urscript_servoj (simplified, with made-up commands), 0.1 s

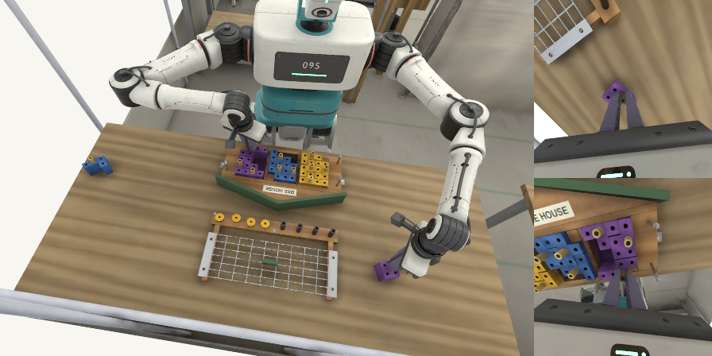R joints 84 57 -84 139 -78 88 -72, 236 -166 79, -23 11 -97, -44 -90 0, 13. L joints 95 28 -104 53 100 -84 -96, 612 268 65, 0 0 -100, -86 50 0, 13. Torso joints 328. Base. Camera 826 -118 878, -50 1 -87, -4 100 4
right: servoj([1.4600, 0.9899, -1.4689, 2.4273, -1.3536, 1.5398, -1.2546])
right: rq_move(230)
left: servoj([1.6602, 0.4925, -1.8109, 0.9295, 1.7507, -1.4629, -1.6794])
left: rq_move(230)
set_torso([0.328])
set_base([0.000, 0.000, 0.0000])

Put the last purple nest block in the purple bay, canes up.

right: rq_move(200)
left: servoj([1.6601, 0.4920, -1.8108, 0.9283, 1.7512, -1.4637, -1.6803])
left: rq_move(255)
set_base([0.000, 0.000, -0.0001])
